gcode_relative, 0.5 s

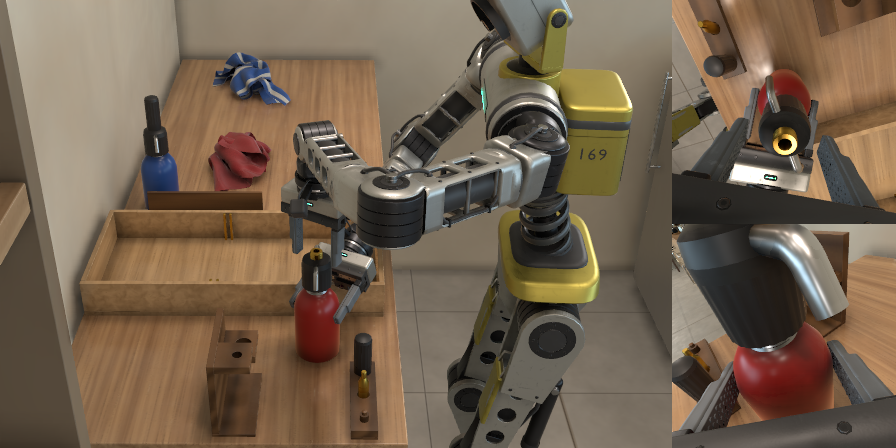R 384 175 94, 40 84 -36, 90 -43 0, 79. L 383 176 213, 0 0 -100, 90 -44 0, 66. Base. Camera 241 1470 1070, 7 -85 -52, -100 -9 0

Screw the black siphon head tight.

T1 G91 G1 X0.0 Y0.0 Z0.0 A0.0 B0.0 C0.0 S70.0
T2 G91 G1 X-0.3 Y-0.8 Z-25.3 A0.0 B0.2 C16.1 S44.4
